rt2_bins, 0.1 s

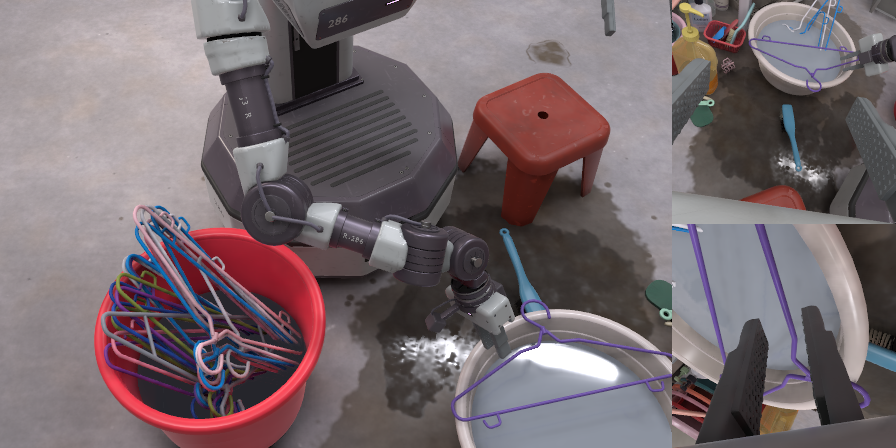R 584 7 189, 46 19 -87, -87 -9 -48, 26. L 331 424 538, 77 -43 -46, -48 -88 2, 104. Camera 928 -510 1298, -52 29 -80, 49 87 0

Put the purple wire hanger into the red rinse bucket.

0 132 129 121 128 128 128 191 128 128 128 128 128 128 0
